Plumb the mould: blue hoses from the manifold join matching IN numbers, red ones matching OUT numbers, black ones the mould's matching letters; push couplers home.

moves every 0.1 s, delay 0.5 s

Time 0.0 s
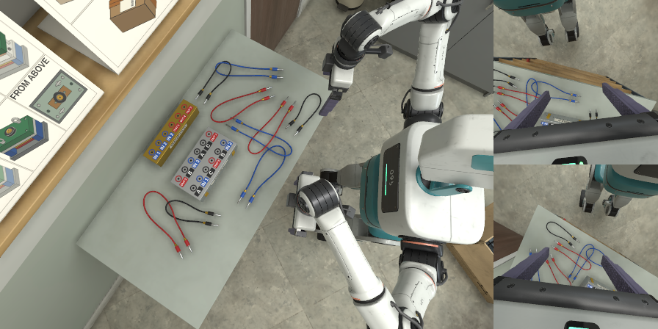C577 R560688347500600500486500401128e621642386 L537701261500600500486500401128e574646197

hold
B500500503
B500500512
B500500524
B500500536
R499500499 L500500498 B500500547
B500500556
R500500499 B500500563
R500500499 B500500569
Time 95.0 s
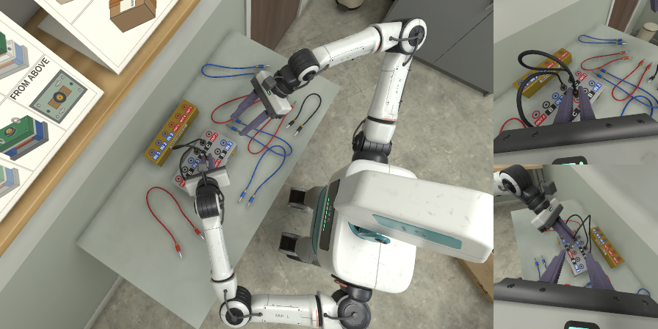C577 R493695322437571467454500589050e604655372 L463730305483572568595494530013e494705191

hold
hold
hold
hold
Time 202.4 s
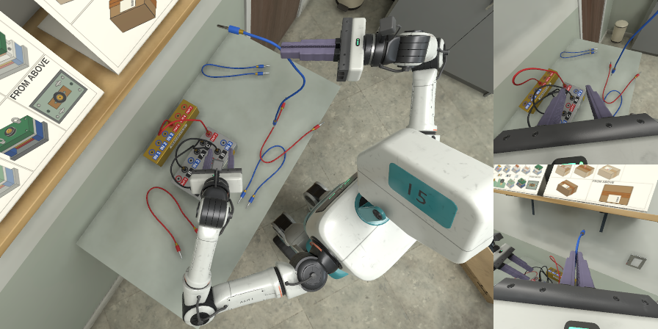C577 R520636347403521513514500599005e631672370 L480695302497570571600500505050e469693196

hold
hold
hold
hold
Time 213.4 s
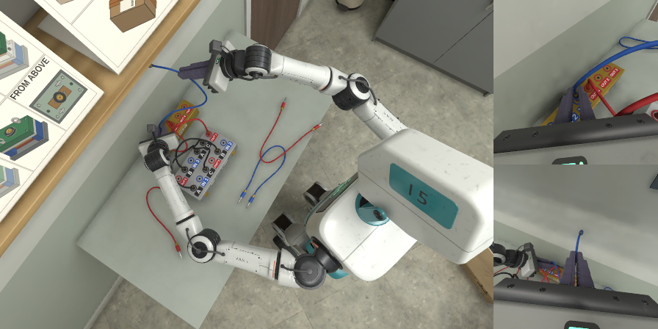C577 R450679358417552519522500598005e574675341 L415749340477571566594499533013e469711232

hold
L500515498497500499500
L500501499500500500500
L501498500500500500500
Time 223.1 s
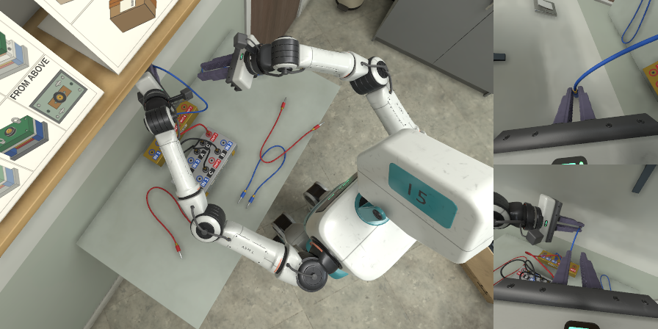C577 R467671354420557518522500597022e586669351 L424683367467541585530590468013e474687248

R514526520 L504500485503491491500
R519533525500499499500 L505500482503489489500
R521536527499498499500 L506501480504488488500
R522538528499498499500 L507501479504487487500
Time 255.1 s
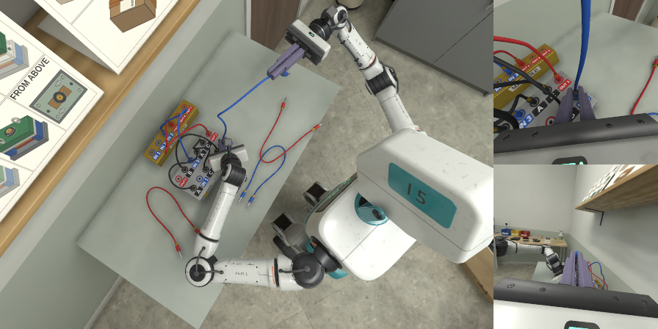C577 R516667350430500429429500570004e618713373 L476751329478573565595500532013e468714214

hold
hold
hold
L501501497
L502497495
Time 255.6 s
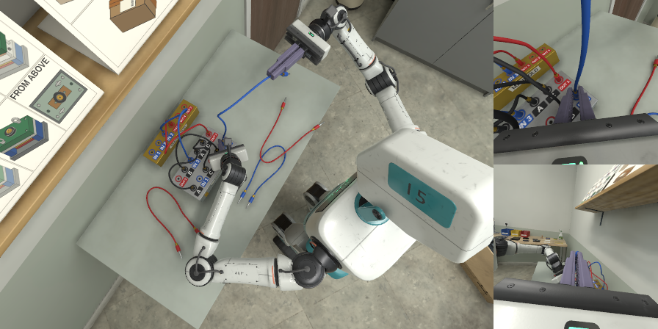C577 R516667350430500429429500570004e618713373 L476751329478573565595500532013e468714215

L503489490
L505481485
L507473481
L508465479500500499500
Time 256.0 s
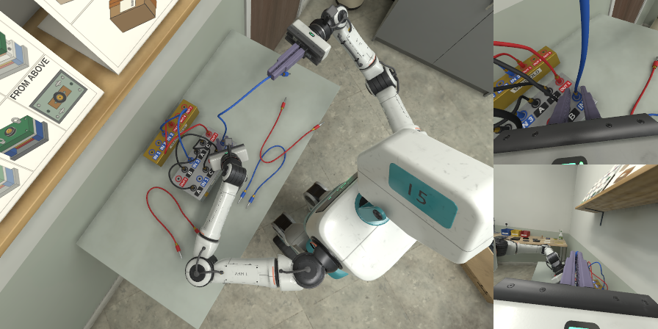C577 R516667349430500429429500570004e618713373 L476749329477572566595500532025e468713215

L511461483501500498523
L516461490503502496500
L522465500506504494500
L528469510508505491500e499493503
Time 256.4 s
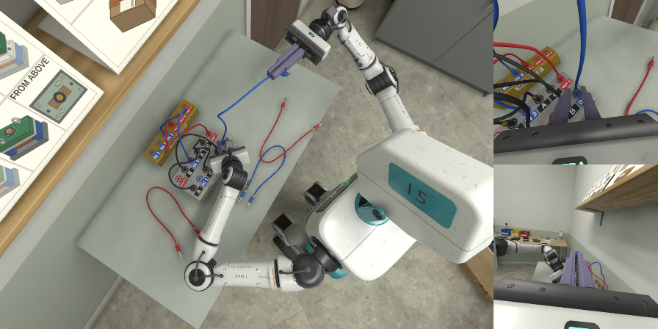C577 R516667350430500429429500570004e618713373 L477744325477572565595500532025e467711212

L533472517510506489500e499497507
L536474520511506488500e499502510
L537475520512506488500e500503512
L537474521512507488500
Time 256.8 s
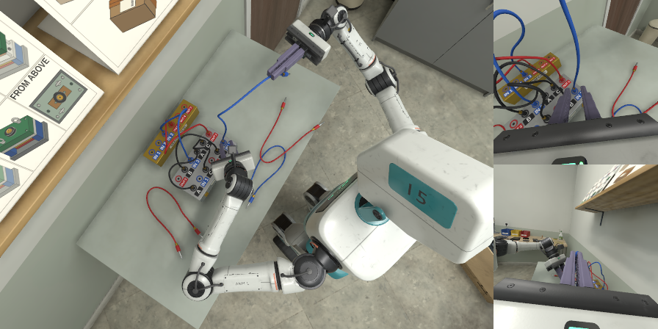C577 R516667349430500429429500570004e618713373 L482728318480571568595497531029e467705207

L538474521512507487500
L537474520512507487500
L536473519513507488500
L536474519513506488500
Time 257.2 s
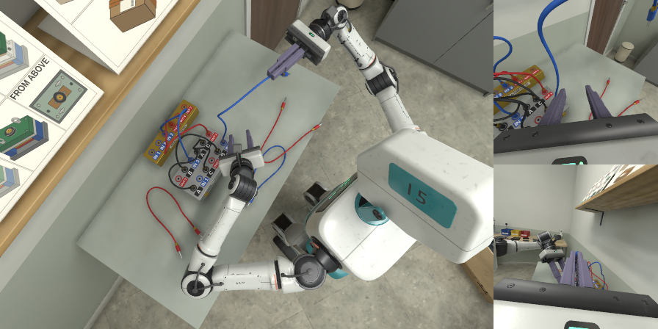C577 R516667349430500429429500570004e618713373 L496715324496562578595478522048e467704210

L535475518512506488500
L531477516510506489500
L523482512508504492500e504507517
L515489507505503495500e501504508
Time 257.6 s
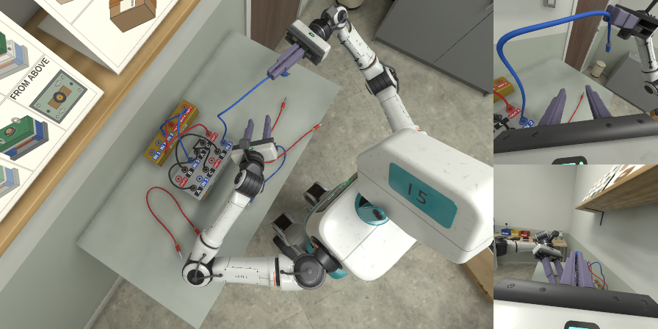C577 R516667349430500429429500570004e618713373 L513704333515546587591458506048e467706217

L508494503503502497500
L503498501
hold
L500500500
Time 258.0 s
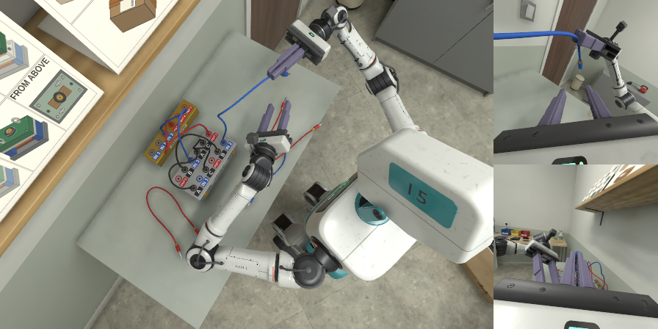C577 R516667349430500429429500570004e618713373 L527692341530526592582443490048e468712227

hold
L499499504501499501488
L498498509501499504500
L496495518502498507500
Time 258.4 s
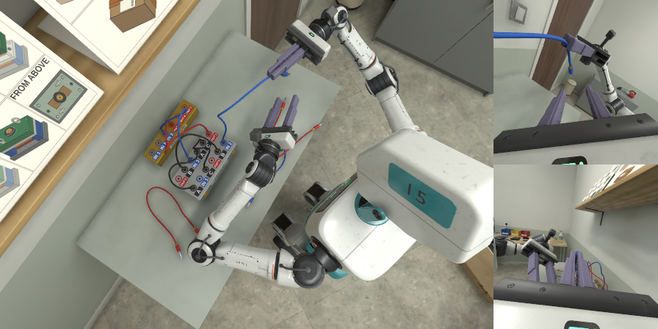C577 R516667349430500429429500570004e618713373 L532689343533520592578440485048e469713230

L493492527502497509500
L494490531502497508500
L495488529
L496489522501499502500
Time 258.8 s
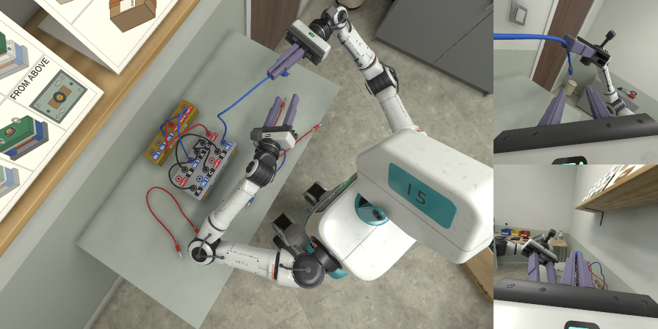C577 R516667349430500429429500570004e618713373 L531689345533519593579441485048e469713230

L498493514
L499496507
hold
hold
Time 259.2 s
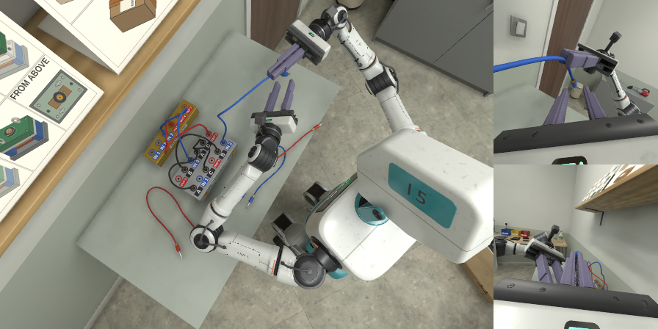C577 R516667349430500429429500570004e618713373 L529685356527520594586451486036e471709240

L500500500500500500464
hold
hold
hold
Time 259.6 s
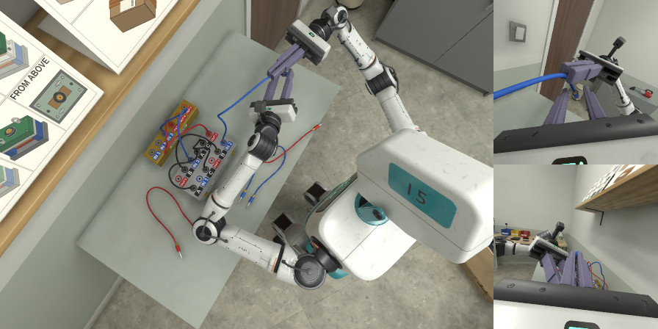C577 R516667349430500429429500570004e618713373 L528682362527520594587452486036e472707246

hold
hold
hold
hold
hold
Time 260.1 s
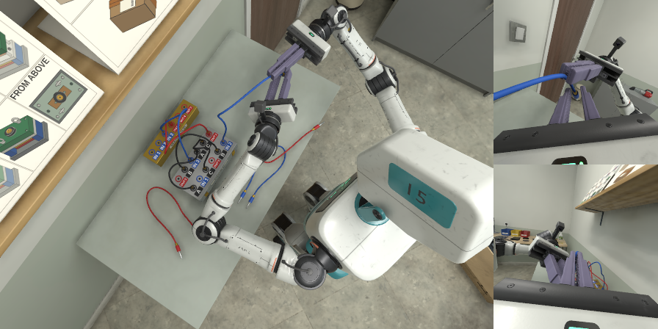C577 R516667349430500429429500570004e618713373 L528682362527520594587452486015e472707246

hold
L500502500
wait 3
R500500500500500500518
hold
hold
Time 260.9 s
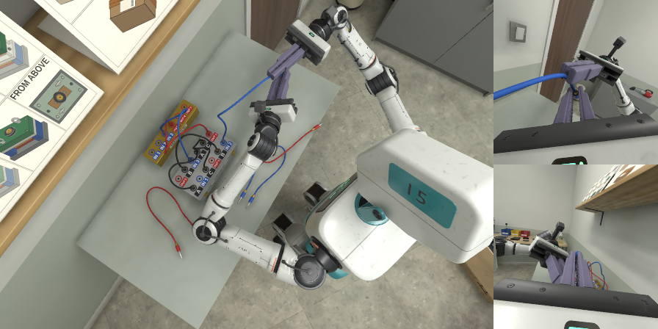C577 R516667349430500429429500570004e618713373 L528683362526520594587452486013e472707246

hold
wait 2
R502500501
R505500505
R509500510501500499500
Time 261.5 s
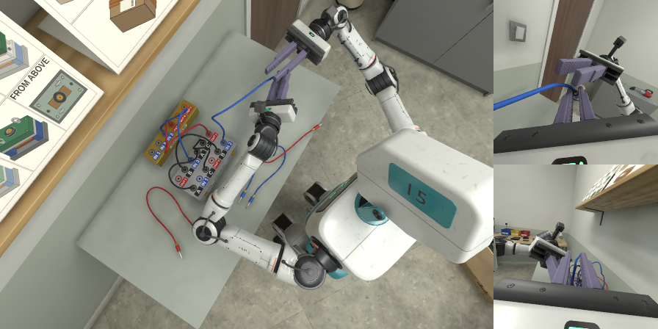C577 R516667350430500429429500570022e618713373 L528683362527521594587452486013e472707245

R514500514503500497500
R515500514505500495500
R512500511508500491500
R509500509511500488500 L499500500
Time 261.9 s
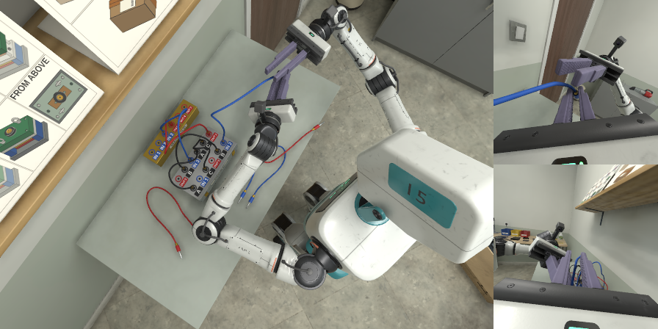C577 R516667350430500429429500570022e618713373 L528683362527520594586452486013e472707246

R509500509513500487500
R509501509513500487500
R509500509513501487500
R509500509512500488500
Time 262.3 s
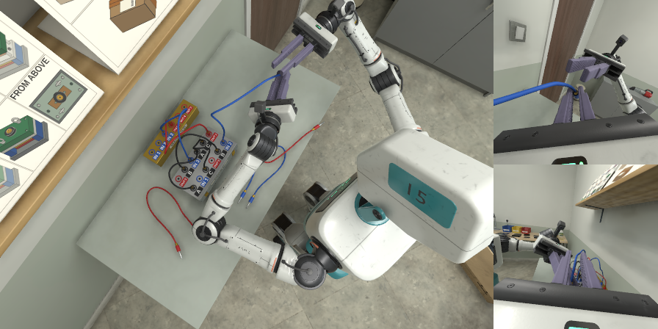C577 R522667355430505429429500570022e621710374 L528683362527520594586452486013e472707246

R509500509512500488500
R508500508510500490500
R506499505507500493500
R503500503504500496500
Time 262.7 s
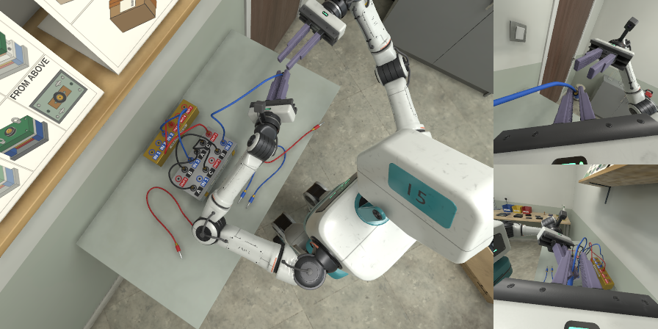C577 R525667359432528432429500570022e619696374 L528683362527520594586452486013e472707245

R501500501
hold
hold
R501502500500502500528 L497500495
